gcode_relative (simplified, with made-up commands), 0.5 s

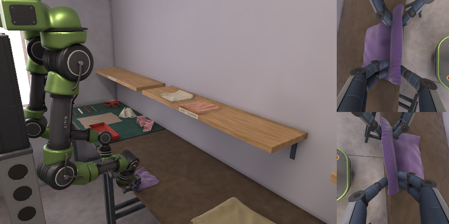R 362 -61 803, 52 39 -76, 82 0 57, 19, tips 0 -18 145, 12 18 146, -12 18 146. L 363 56 802, 52 -39 -76, -82 0 -57, 17, tips 0 17 146, 12 -17 146, -12 -17 147. Base. Camera -128 -1114 1607, 52 78 -33, 83 -56 0

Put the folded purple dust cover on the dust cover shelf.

T1 G91 G1 X-1.1 Y0.5 Z-0.3 A0.0 B0.0 C0.0 S0.0
T1 M100 (thumb) 0.0 7.3 0.2
T1 M100 (index) 0.0 -6.1 0.1
T1 M100 (middle) 0.0 -5.8 0.3
T2 G91 G1 X-0.3 Y-0.4 Z-0.1 A0.0 B0.0 C0.0 S0.0
T2 M100 (thumb) 0.0 -8.2 0.0
T2 M100 (index) 0.0 7.3 0.1
T2 M100 (middle) 0.0 6.9 0.1
